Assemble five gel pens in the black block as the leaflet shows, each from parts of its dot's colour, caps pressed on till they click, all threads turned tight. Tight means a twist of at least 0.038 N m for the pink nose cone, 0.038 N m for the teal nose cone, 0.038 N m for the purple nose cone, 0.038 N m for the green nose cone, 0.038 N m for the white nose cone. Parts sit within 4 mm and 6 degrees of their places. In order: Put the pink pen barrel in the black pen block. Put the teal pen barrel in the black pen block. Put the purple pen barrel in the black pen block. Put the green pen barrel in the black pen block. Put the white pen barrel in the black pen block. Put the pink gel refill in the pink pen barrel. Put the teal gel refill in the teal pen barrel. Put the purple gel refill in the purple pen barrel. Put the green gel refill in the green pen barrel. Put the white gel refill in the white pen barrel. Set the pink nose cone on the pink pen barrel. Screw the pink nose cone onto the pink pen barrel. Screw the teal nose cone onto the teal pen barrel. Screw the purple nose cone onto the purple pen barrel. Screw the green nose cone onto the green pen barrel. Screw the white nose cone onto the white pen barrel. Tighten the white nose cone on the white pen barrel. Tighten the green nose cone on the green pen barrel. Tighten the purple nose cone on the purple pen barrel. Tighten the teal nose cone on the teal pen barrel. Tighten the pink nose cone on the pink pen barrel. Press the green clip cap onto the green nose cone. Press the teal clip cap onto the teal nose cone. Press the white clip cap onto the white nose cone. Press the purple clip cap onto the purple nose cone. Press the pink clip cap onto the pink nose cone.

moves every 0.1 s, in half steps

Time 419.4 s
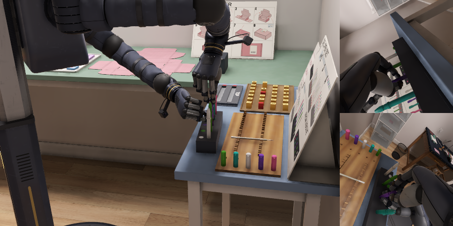C523 R529622561500600500456500410004t515536625i524554626m506556626r490541566l479539559e522544516 L528638561592526472529499596000t515464624i516444625m507455562r490457556l478458551e443601656

Rt501510497i499498499m500496498r500500499l500500499
R500500500500502500500t501511497m500495498r500500497l501500497
R500500500500536500500i499497498
R500500500500578500500r500500497e500508481 Lt502484494i503516493
R499500498502600499500r500500497l501501498
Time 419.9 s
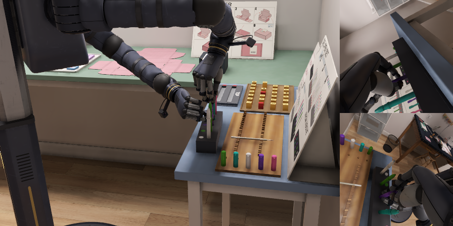C523 R529622561500600500432500426001t515538624i524554625m506556626r490541563l479539556e522545514 L528638561592526472529499596000t515464624i516444625m507455562r490457556l478458551e443601656

R501500497502606499500t501510497i499496499m500495498l501501498
R501500497500606500500t501511496m500494497r500500497l500500498e487508443 Lt502483494i503517493
R499500498500606500500t501512496l500500498 Lt502481493i503519492
R499500498502606499500r499500497l500500498e472504421 Lt503480492i504520491
R497500499503606501500t501511496i499495498m499493497l500501498
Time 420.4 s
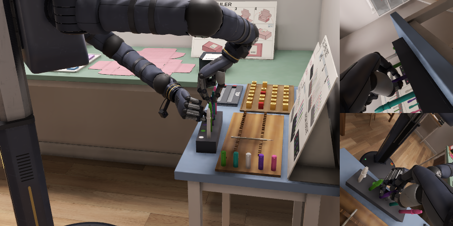C523 R529622561501600499402501518001t515539624i524554626m507556626r490540559l479540553e517547497 L528638561592526472529499596000t515464624i516444625m507455562r490457556l478458551e443601656

R499500498502606499500r500501498e460496414
R497500499502606499500
R497500499502606499500r500501499l500501499
R497500499502604499500e449490427
R498500501502592499500 Lt502481492i503519492
